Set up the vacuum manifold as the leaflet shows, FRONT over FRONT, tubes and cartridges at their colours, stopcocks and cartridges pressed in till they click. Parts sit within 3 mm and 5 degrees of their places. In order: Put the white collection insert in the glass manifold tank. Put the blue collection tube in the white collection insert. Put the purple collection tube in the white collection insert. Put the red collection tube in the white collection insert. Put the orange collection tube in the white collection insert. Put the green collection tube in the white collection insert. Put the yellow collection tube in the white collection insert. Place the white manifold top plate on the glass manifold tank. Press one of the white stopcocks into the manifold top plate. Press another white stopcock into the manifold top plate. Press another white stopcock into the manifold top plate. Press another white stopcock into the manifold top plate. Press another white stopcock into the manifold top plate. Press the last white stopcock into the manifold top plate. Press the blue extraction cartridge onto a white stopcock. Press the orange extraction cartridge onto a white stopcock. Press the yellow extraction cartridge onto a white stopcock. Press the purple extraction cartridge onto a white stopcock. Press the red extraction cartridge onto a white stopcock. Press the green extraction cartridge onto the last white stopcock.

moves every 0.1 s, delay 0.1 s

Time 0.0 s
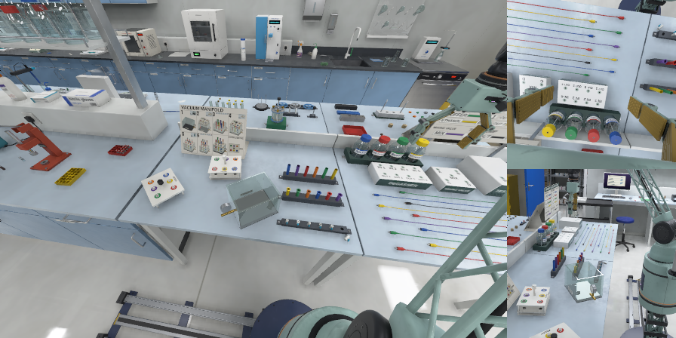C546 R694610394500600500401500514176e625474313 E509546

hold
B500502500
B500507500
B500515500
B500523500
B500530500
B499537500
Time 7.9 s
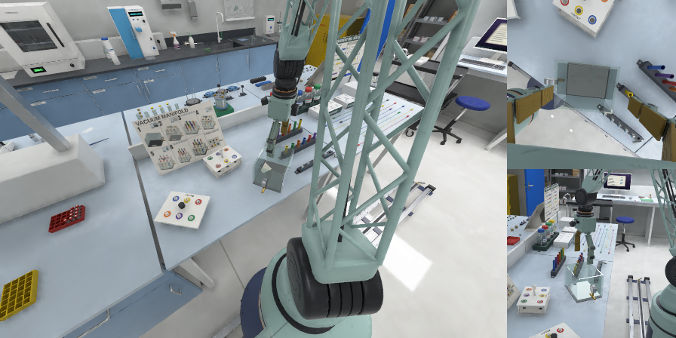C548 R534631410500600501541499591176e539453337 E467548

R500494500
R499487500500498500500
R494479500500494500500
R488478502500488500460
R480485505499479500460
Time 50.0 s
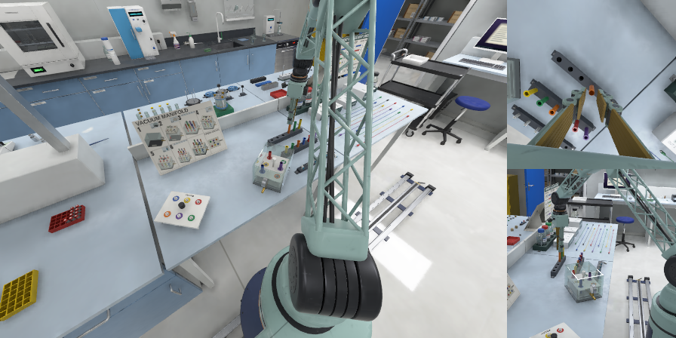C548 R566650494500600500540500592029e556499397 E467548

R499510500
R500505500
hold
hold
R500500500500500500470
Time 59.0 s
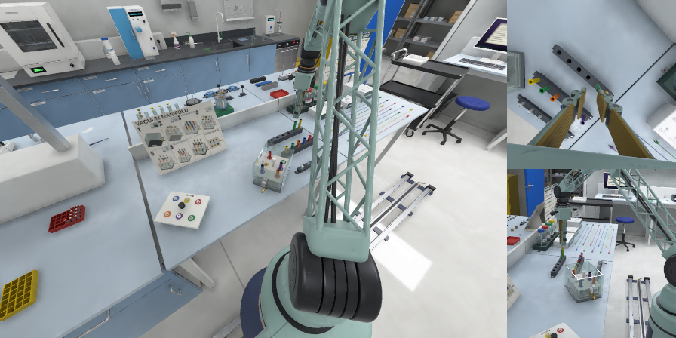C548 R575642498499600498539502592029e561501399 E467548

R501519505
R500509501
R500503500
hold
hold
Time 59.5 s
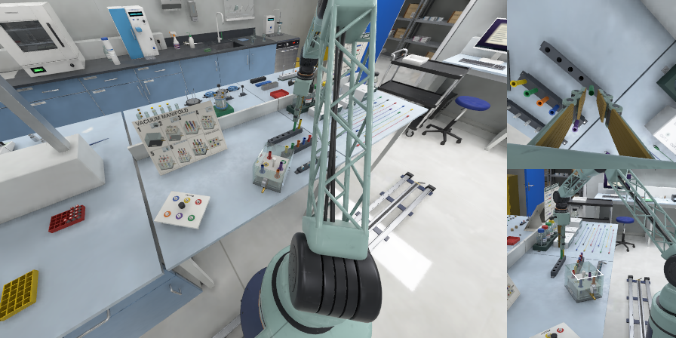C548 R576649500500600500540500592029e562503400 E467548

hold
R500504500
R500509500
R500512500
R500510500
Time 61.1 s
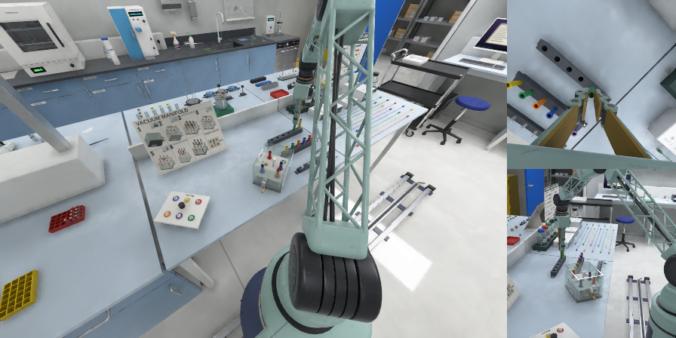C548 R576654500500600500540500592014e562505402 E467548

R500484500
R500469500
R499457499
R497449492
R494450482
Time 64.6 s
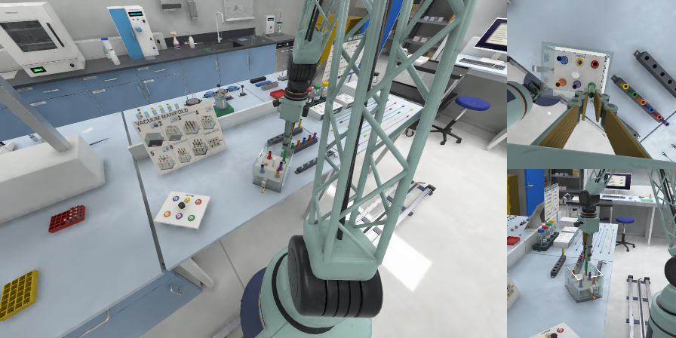C548 R546636414500600500540500592014e545457345 E467548

R500519500
R500524500
R500527500
R500522500
R500514500
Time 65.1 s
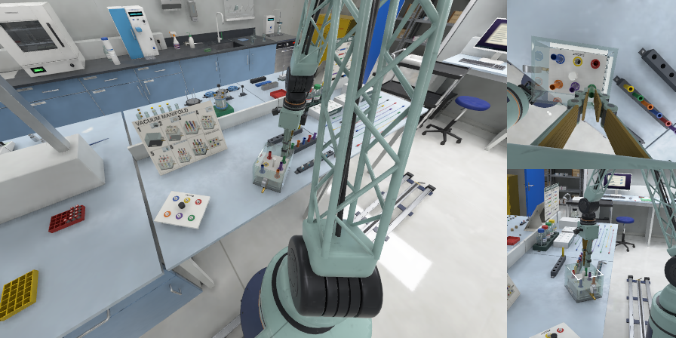C548 R546648414500600500540500592014e545462355 E467548

R500506499
hold
hold
R500500500500500500510
R500500500500500500507
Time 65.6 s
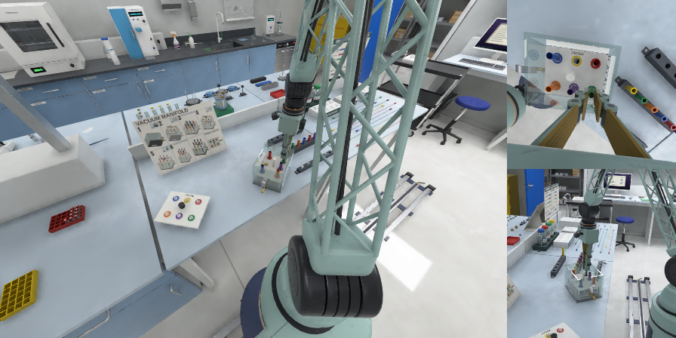C548 R546650414500600500540500592014e545463356 E467548

hold
hold
R500499500
R500494500
R500487500
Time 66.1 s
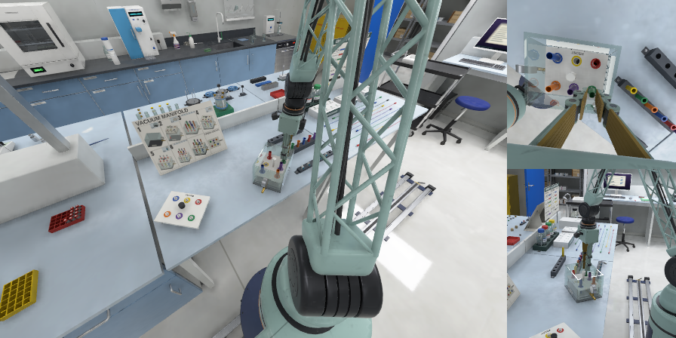C548 R546649414500600500540500592021e545462355 E467548

R500475501
R501468503500500500508
R504470510
R509480519
R514493534
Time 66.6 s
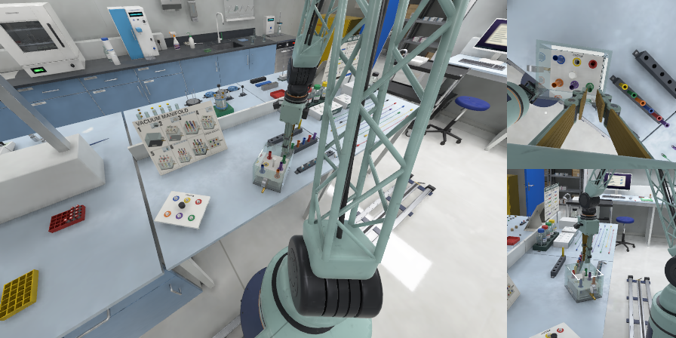C548 R548636418500600501540499592029e546457346 E467548

R519500543
R521504550
R522504552
R522504552
R522504553
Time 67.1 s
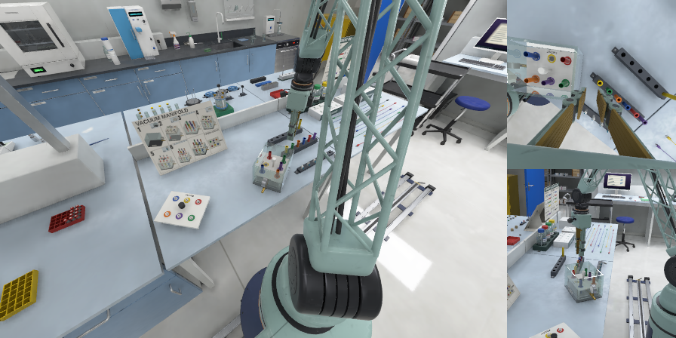C548 R558637442499600499540501592029e552467362 E467548

R522504553
R522504553
R523505552
R523504552
R522504552
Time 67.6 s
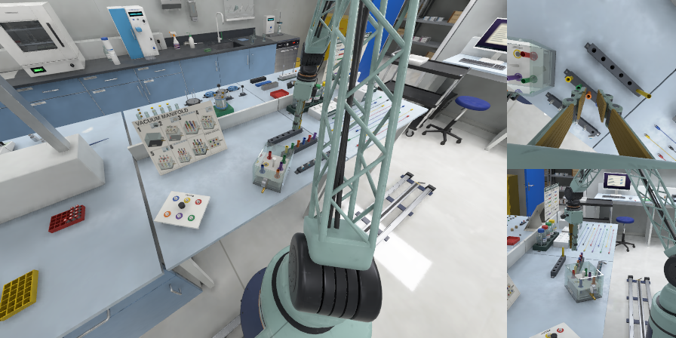C548 R569638466499600498540502592029e557477375 E467548

R521504552
R522504552
R522505553
R522506552
R520507548
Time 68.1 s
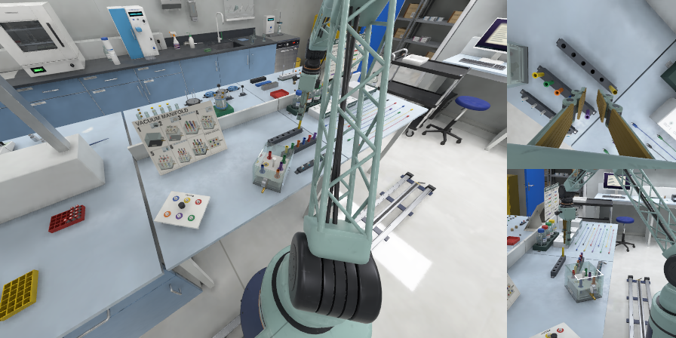C548 R581639495499600498539502592029e564497395 E467548

R516514538
R511522527
R506524514
R502519505
R500510500
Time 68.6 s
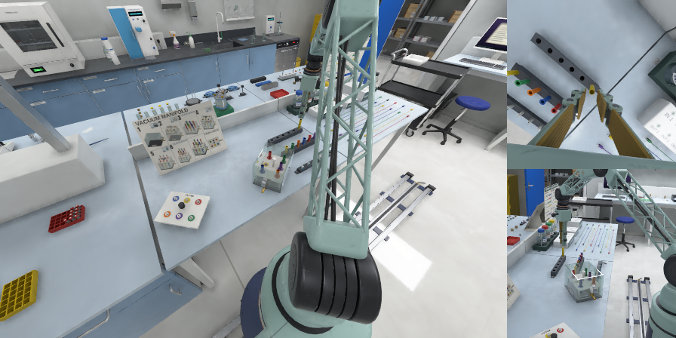C548 R586648507500600499540501592029e567510404 E467548

hold
hold
hold
R500501500500500500500
hold
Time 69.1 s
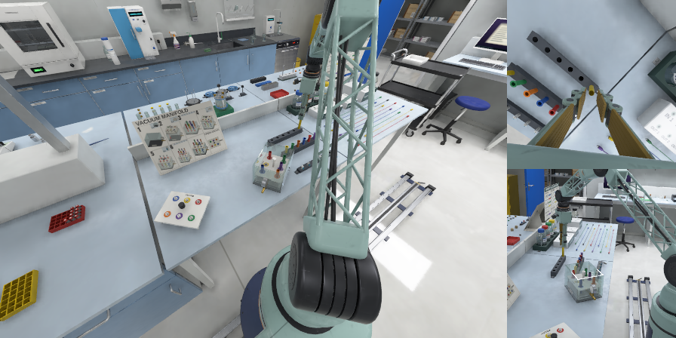C548 R586649507500600500540500592029e567509404 E467548

hold
R500504500
R500509500
R500512500
R500510500
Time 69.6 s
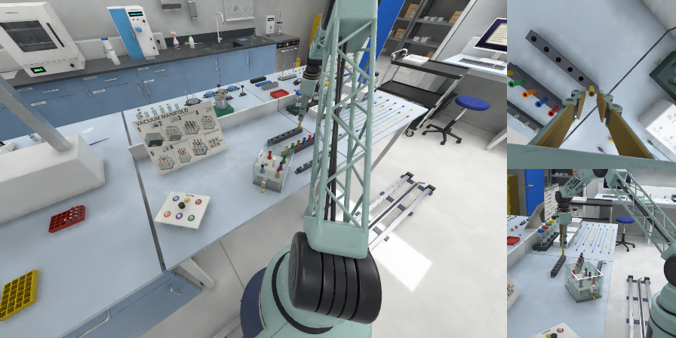C548 R586652507500600500540500592029e567511405 E467548

R500505500
R500502500
hold
R500500500500500500470
hold
hold
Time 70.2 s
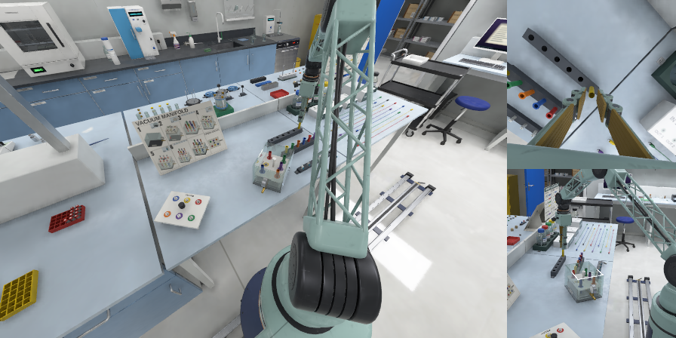C548 R586653507500600500540500592029e567511405 E467548

hold
hold
hold
R500499500
R500493500
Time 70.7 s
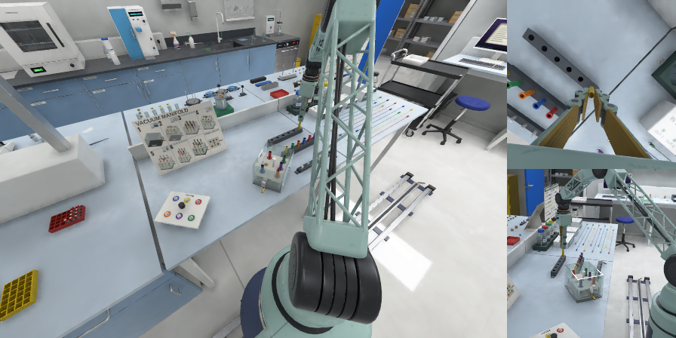C548 R586653507500600500540500592014e567511405 E467548

R500484500
R500469500
R499457498
R495450492
R490450484
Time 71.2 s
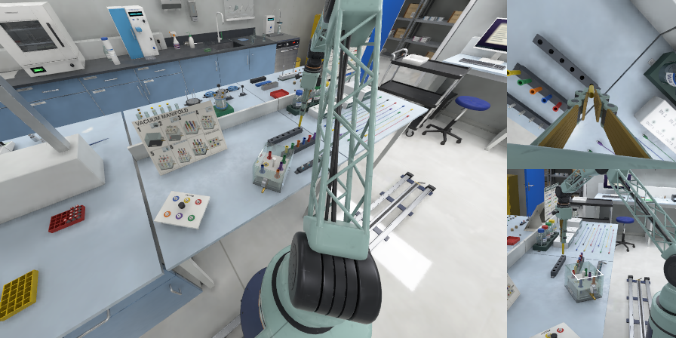C548 R585637506500600501540499592014e566503399 E467548

R481460472
R474472460
R469484453
R468489451
R468492451
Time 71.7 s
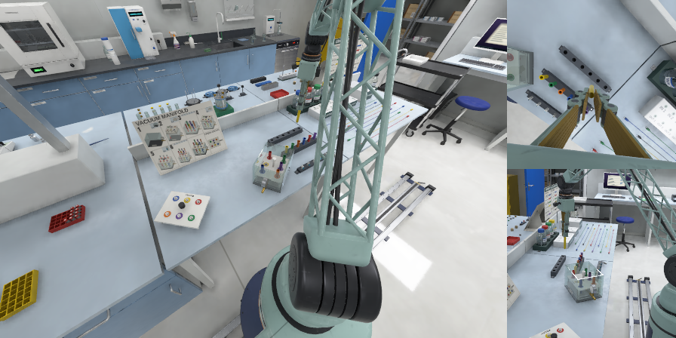C548 R572623486501600502540497592014e558482381 E467548

R468492450
R467492450
R468492450
R468493451
R468493451
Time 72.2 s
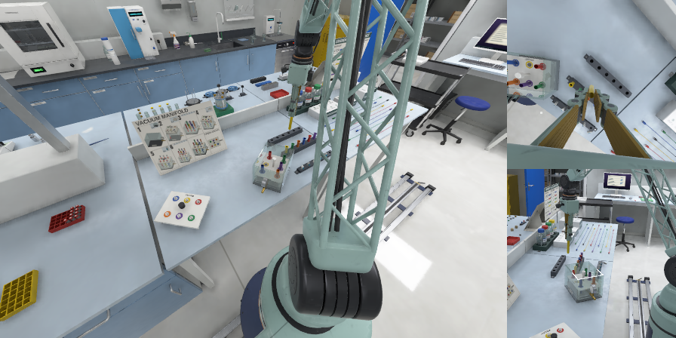C548 R556619461501600502540497592014e549467362 E467548

R467493450
R468492450
R468492450
R468493451
R467493451
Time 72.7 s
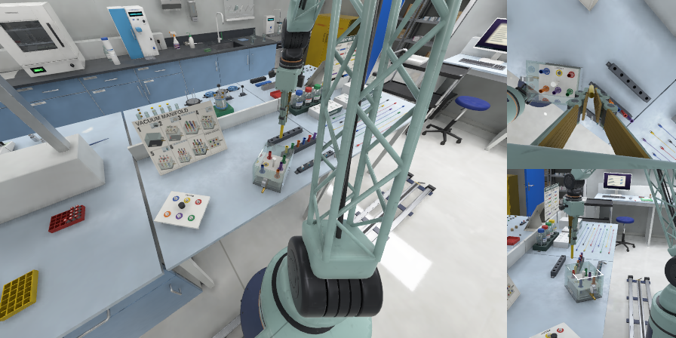C548 R539616435501600502540497592014e541455343 E467548

R468493451
R469494451
R471498455
R477510465
R484524477
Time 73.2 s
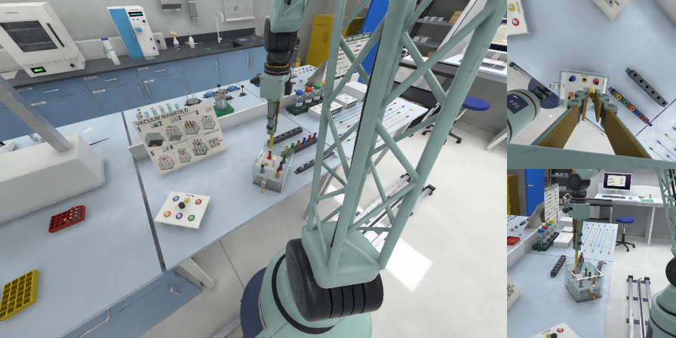C548 R525614412501600502540497592014e536449326 E467548

R492539490
R497545497
R500536500
R500523500
R500509499
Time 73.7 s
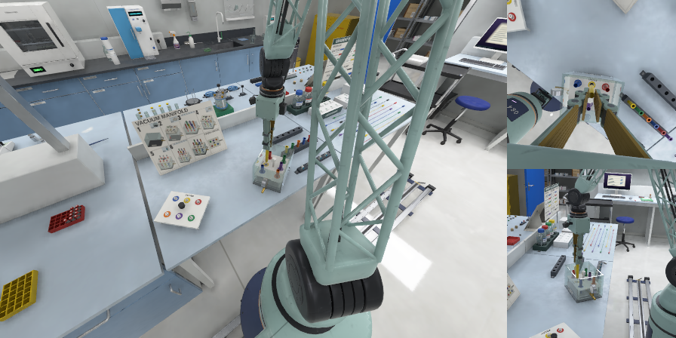C548 R523632409500600499540501592014e533454339 E467548

hold
hold
hold
hold
hold
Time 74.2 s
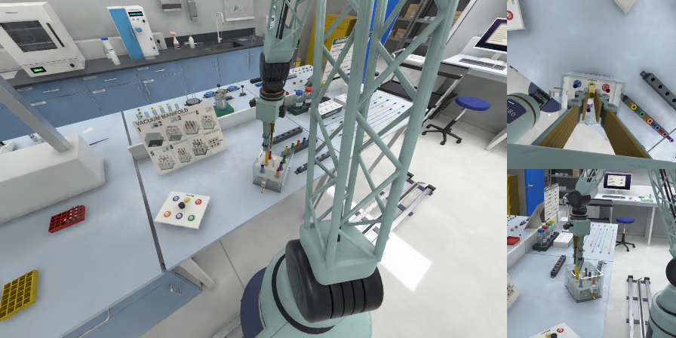C548 R523633409500600500540500592014e533454339 E467548

R500506500
R500511500
R500516501
R500517500
R500524500
R500530500
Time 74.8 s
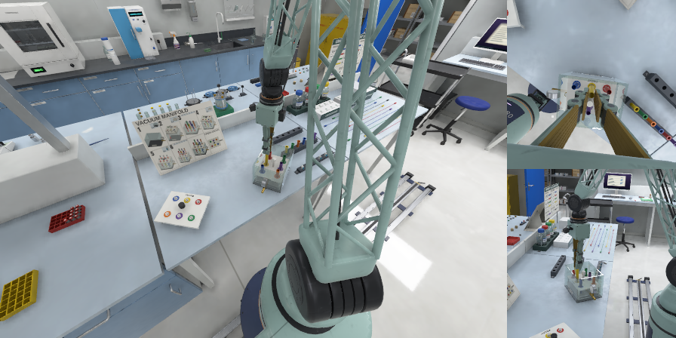C548 R523640409500600500540500592014e532458346 E467548

R500528500
R500520500
R500509499
R500503500
hold
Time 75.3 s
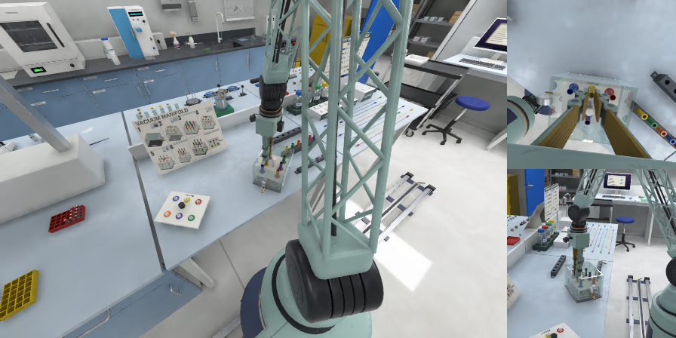C548 R523650409500600500540500592014e531462353 E467548

hold
R500501500500500500510
R500501500500500500508
hold
hold
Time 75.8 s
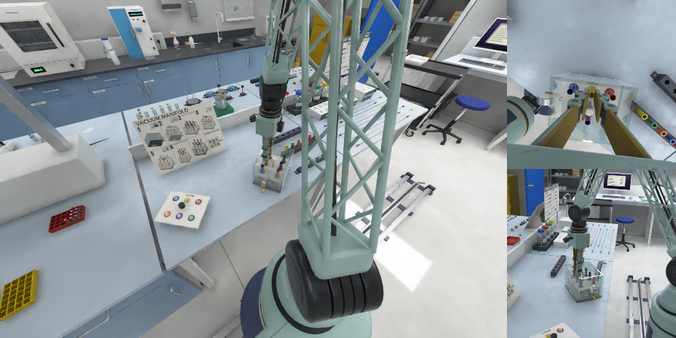C548 R523650409500600500540500592018e531462354 E467548

R500499500
R500493500
R499485500
R499473499500499500500
R497465499500496500528
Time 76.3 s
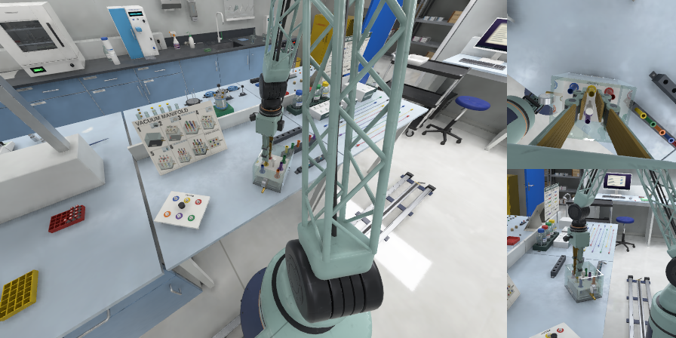C548 R523647409500600500540500592022e531460351 E467548

R494468495500490500500
R489477493500483500500
R483490489499474500500
R479497486499468500500
R476503485499465500500
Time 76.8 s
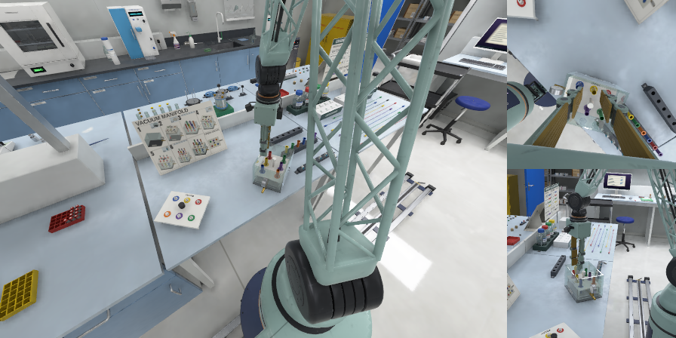C548 R517634406500600501511499599050e530454337 E467548

R476503484499464500500
R476503485499464500500
R476503485499464501500
R476503484499464501500
R476502484499464501500
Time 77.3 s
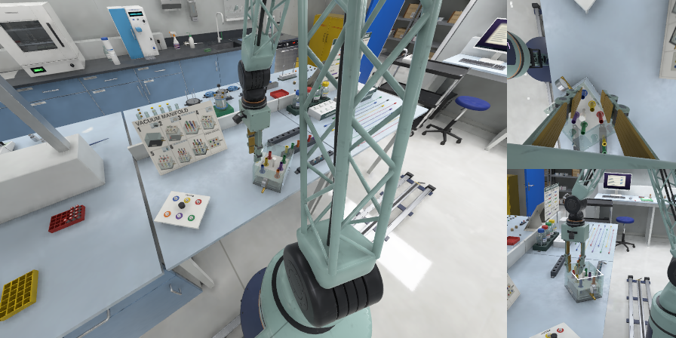C548 R505636398501600501449500586050e523453334 E467548

R476502484499464501500
R476503485499464502500
R476503484499464502500
R476503484499464501500
R477503484499464501500
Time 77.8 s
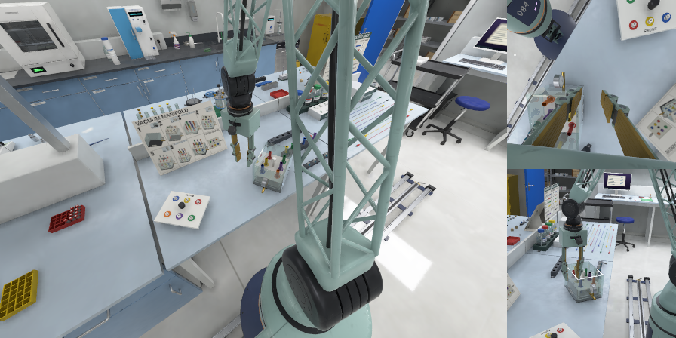C548 R492637390501600501407501537050e516453331 E467548

R477503485499465501500
R476503485499465501500
R475502484499464501500
R476503484499464501500
R477503484499464502500
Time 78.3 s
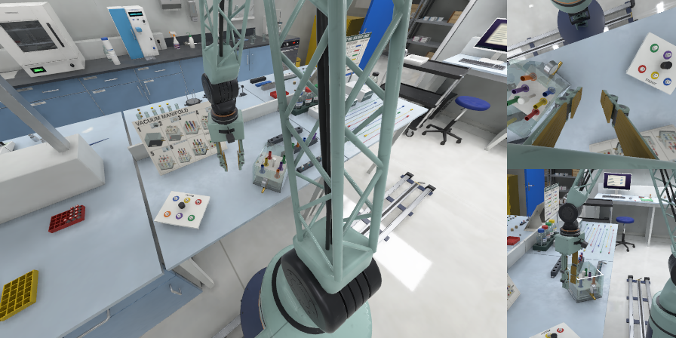C548 R480639381502600501404502473050e509453328 E467548

R476503485499464502500
R476502485499464501500
R476502484499464501500
R476503484499464501500
R477503484499464501500
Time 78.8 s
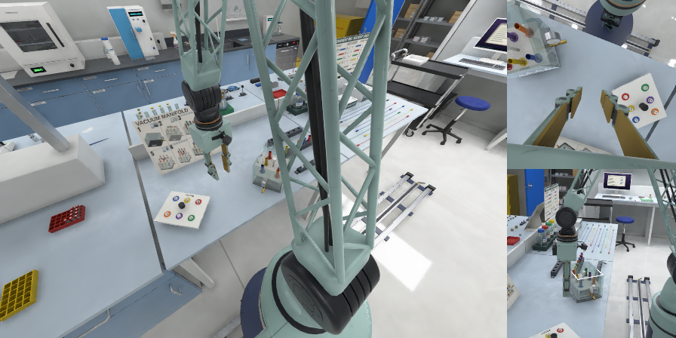C548 R468640373501600501440502420050e502454325 E467548

R476503484499464501500
R476503484499464501500
R476503485499464501500
R476503485498464501500
R476503485498464501500
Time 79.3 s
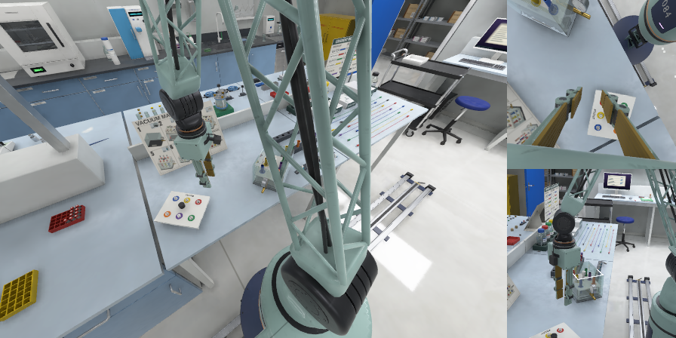C548 R456642365501600501501501400050e495455322 E467548

R476503485499465501500
R477503484499465501500
R477503483499464501500
R476503484499464501500
R476503484499464501500
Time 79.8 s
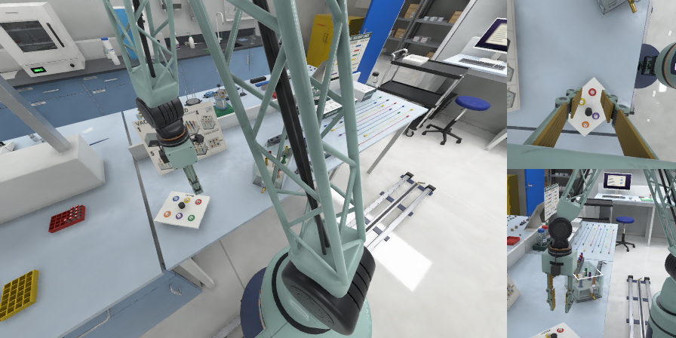C548 R443643357501600501562500421050e487457318 E467548

R476503485499464501500
R477504486499465501500
R479505486499468501500
R483512488499475501500
R487520492499482501500
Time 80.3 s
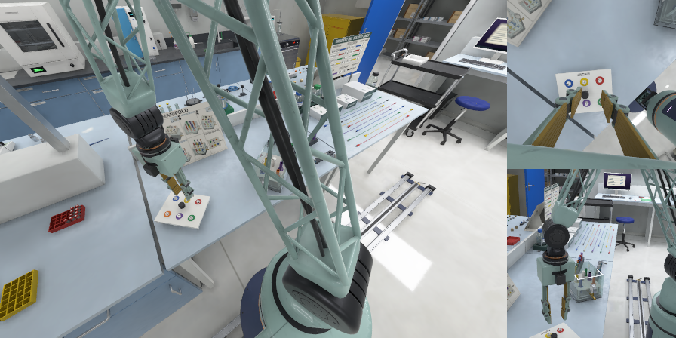C548 R432645350501600501596499471050e479459316 E467548

R493522496499490501500
R498517499499496502500
R500509499
R500503500
hold
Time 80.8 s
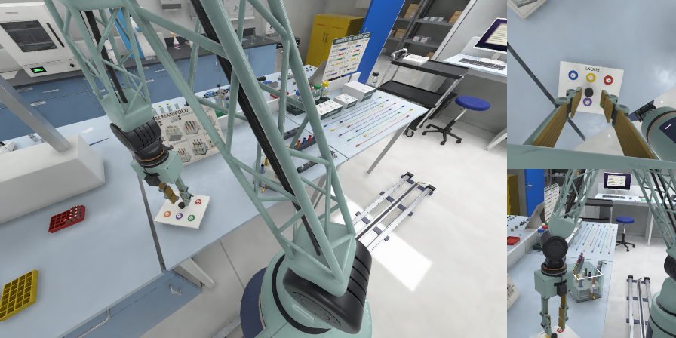C548 R429653348500600500599500484050e473463319 E467548

hold
hold
hold
R499504500
R498508500
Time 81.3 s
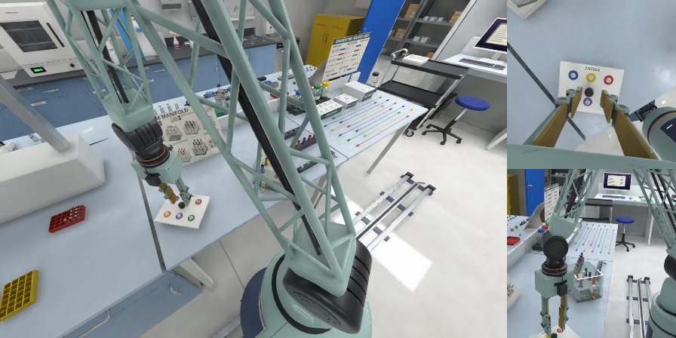C548 R429654348500600500599500484050e473463319 E467548

R497515500
R497518499
R497516499
R497511499
hold
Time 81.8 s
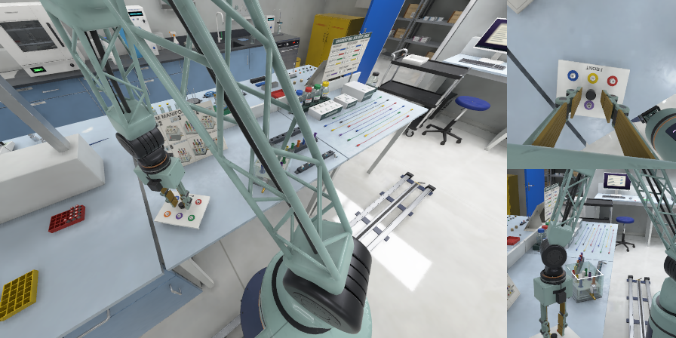C548 R428661348500600500599500484050e466468322 E467548

hold
hold
R500500500500500500460
R500501500500500500460
R500500500500500500460
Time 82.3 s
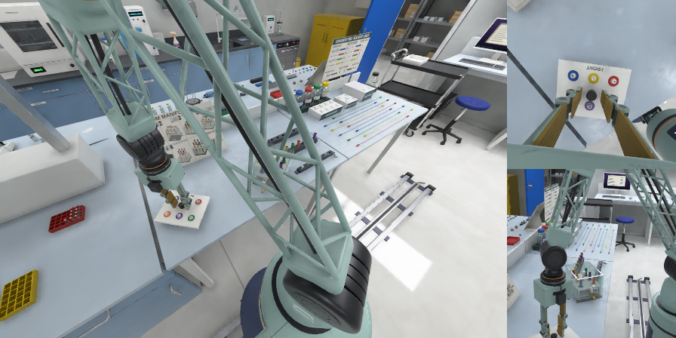C548 R427662348500600500599500484044e466468323 E467548

R500500500500500500460
R500500500500500500470
hold
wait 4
R500493500
R500485500
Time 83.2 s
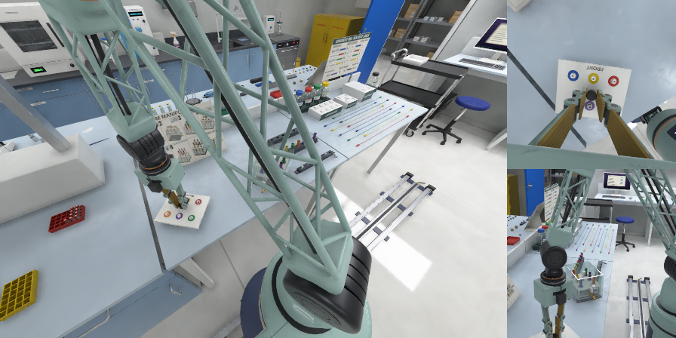C548 R428661348500600500599500484025e467468322 E467548

R500469500
R500456501
R502445501500502500500
R504443503500506500500
R510447506500514500500
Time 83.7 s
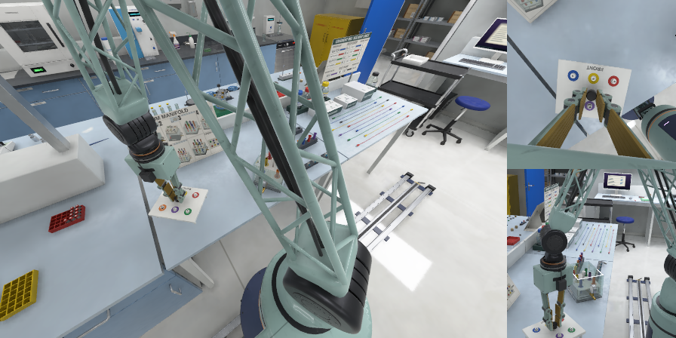C548 R428642348500600501598500482025e483456312 E467548

R516454509500522500500
R522466513500530500500
R526478514500535499500
R527490516500537499500
R527496516500537499500
